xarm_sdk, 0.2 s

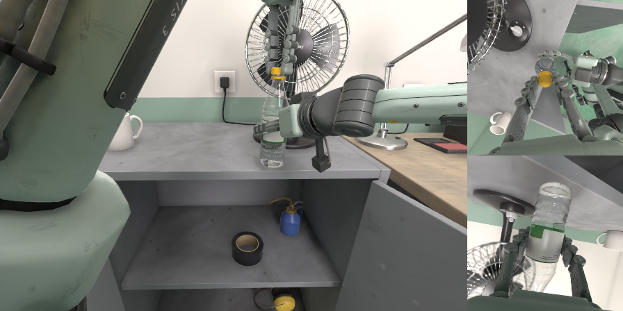R 550 340 984, 44 81 -38, -88 48 0, 55. L 546 330 1127, 0 0 -100, -22 -98 0, 30. Head 44 23. Camera 134 64 1126, 66 64 -39, 69 -72 0
right.set_servo_cartesian([550.0, 340.4, 983.6, 179.7, 68.0, -119.0])
right.set_gripper_position(406)
left.set_servo_cartesian([545.9, 330.2, 1126.5, 179.9, 0.3, -12.8])
left.set_gripper_position(223)
head.move(44.0, 23.1)

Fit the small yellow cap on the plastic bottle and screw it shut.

right.set_servo_cartesian([549.9, 340.4, 983.8, 179.9, 67.9, -118.8])
right.set_gripper_position(342)
left.set_servo_cartesian([546.6, 330.9, 1122.5, 179.9, 0.3, -38.3])
left.set_gripper_position(153)
